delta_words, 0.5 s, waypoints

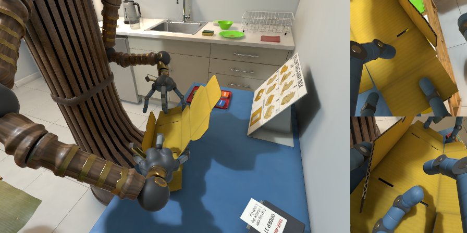R -71 573 505, -1 45 89, 100 1 0, 156, tips 0 -83 182, 45 0 179, 7 92 179, 14 0 143. L -75 589 811, 2 69 -72, -100 1 -2, 186, tips 0 106 179, 42 1 179, 0 -100 180, -43 -2 179. Base. Camera 1408, -2 62 78, 100 3 0

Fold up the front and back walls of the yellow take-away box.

R down 20 away 2 tipaway 1 tipleft 4 close 9t500497494i501500500m505493500r492499510 L right 0 tipaway 0 open 9t500504499i500500500m500494500r500500500 B500500500
